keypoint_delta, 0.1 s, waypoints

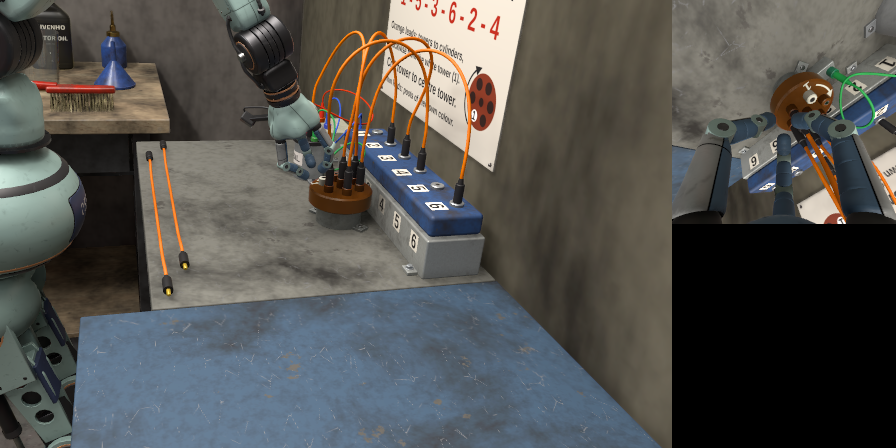R -8 424 1150, 36 90 25, 68 -44 59, 21, tips 0 -19 145, 16 9 145, -16 9 145. Base. Camera 552, 4 42 91, 100 -8 0

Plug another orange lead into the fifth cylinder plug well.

R487489494495501489488510488t500497501i503501501m498501501 B500500500
